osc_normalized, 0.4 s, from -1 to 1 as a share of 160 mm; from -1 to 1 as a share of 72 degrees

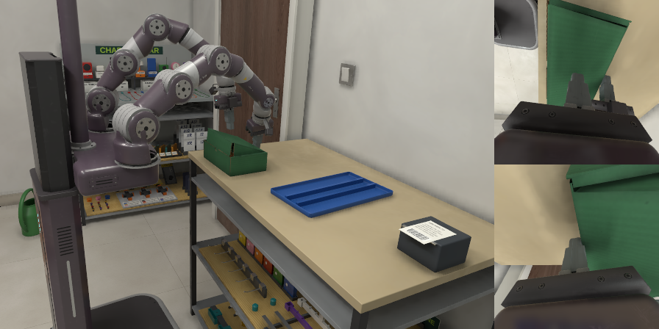R 590 -17 75, 13 35 -93, -99 4 -12, 0. L 492 25 153, 9 -8 -99, 100 -2 9, 0. Base. Camera -272 -1288 544, 51 79 -34, 85 -53 4

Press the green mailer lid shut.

[0.004, 0.000, -0.003, 0.000, 0.000, 0.000, 1.00, -0.097, 0.016, -0.194, 0.000, 0.001, -0.021, 1.00, 0.000, 0.000, 0.000]
